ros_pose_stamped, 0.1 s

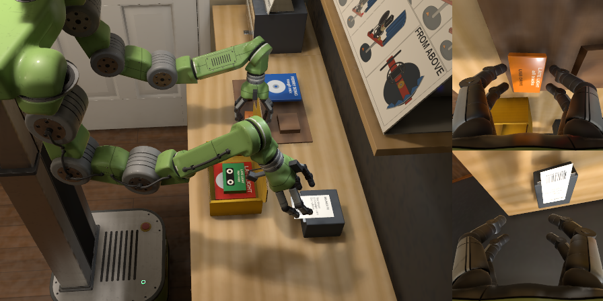R 653 -303 231, 56 -14 -82, 25 97 0, 70, tips 18 -43 147, 18 42 147, -18 42 147, -18 -42 147. L 582 160 42, -3 -24 -97, 99 -12 -1, 70, tips 18 43 147, 18 -42 147, -18 -42 146, -18 43 147. Base. Camera 402 -987 1249, 5 64 -77, 100 -7 1
right_pose: {position: {x: 0.6528, y: -0.3035, z: 0.2313}, orientation: {x: 0.118, y: 0.946, z: -0.037, w: 0.299}}
right_gripper: {position: 0.0698}
right_thumb: {thumb_x: 0.0184, thumb_y: -0.0433, thumb_z: 0.1468}
right_index: {index_x: 0.0184, index_y: 0.0425, index_z: 0.1468}
right_middle: {middle_x: -0.0184, middle_y: 0.0425, middle_z: 0.1468}
right_ring: {ring_x: -0.0184, ring_y: -0.0424, ring_z: 0.1468}
left_pose: {position: {x: 0.5823, y: 0.1597, z: 0.0421}, orientation: {x: 0.742, y: 0.659, z: -0.094, w: 0.079}}
left_gripper: {position: 0.0695}
left_thumb: {thumb_x: 0.0184, thumb_y: 0.0432, thumb_z: 0.1466}
left_index: {index_x: 0.0184, index_y: -0.0424, index_z: 0.1468}
left_middle: {middle_x: -0.0184, middle_y: -0.0425, middle_z: 0.1464}
left_ring: {ring_x: -0.0184, ring_y: 0.0427, ring_z: 0.1467}
base: {forward: 0.0000, left: 0.0000, turn_left: 0.000}

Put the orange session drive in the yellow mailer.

right_pose: {position: {x: 0.6524, y: -0.3036, z: 0.2315}, orientation: {x: 0.118, y: 0.946, z: -0.038, w: 0.299}}
right_gripper: {position: 0.0700}
right_thumb: {thumb_x: 0.0184, thumb_y: -0.0431, thumb_z: 0.1468}
right_index: {index_x: 0.0184, index_y: 0.0428, index_z: 0.1468}
right_middle: {middle_x: -0.0184, middle_y: 0.0428, middle_z: 0.1468}
right_ring: {ring_x: -0.0184, ring_y: -0.0428, ring_z: 0.1468}
left_pose: {position: {x: 0.5818, y: 0.1593, z: 0.0358}, orientation: {x: 0.742, y: 0.661, z: -0.087, w: 0.077}}
left_thumb: {thumb_x: 0.0184, thumb_y: 0.0426, thumb_z: 0.1466}
left_index: {index_x: 0.0184, index_y: -0.0427, index_z: 0.1468}
left_middle: {middle_x: -0.0184, middle_y: -0.0426, middle_z: 0.1464}
left_ring: {ring_x: -0.0184, ring_y: 0.0432, ring_z: 0.1467}
